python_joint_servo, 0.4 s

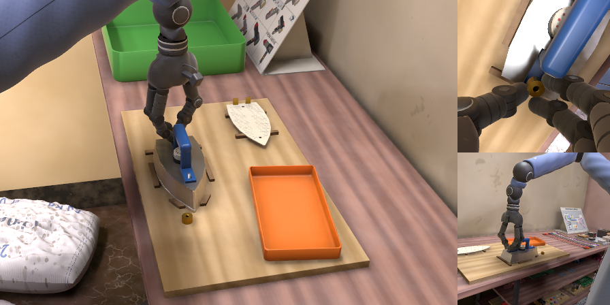R joints 130 20 -120 122 -58 24 -9, 609 -15 95, 0 1 -100, -96 -29 0, 5, tips 0 -16 176, 15 18 178, -15 5 175. Torso joints 546. Base. Camera 220 -1218 830, 34 78 -53, 93 -38 3
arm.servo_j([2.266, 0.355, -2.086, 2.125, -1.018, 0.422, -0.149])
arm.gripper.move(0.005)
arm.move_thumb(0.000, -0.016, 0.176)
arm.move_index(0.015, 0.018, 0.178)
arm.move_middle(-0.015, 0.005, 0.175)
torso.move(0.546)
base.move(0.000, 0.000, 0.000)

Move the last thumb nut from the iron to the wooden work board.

arm.servo_j([2.292, 0.355, -2.087, 2.121, -1.015, 0.450, -0.150])
arm.gripper.move(0.000)
arm.move_thumb(0.000, -0.010, 0.173)
arm.move_index(0.015, 0.010, 0.176)
arm.move_middle(-0.015, 0.004, 0.175)
